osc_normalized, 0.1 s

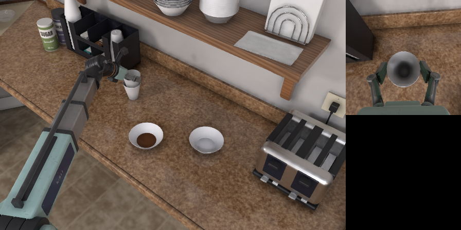R 811 339 128, 75 -3 -66, -3 -100 0, 77. Camera 8 -542 1076, 55 44 -71, 63 -78 1

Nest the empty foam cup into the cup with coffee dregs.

[0.001, 0.000, -0.021, 0.000, 0.000, 0.000, -0.56]
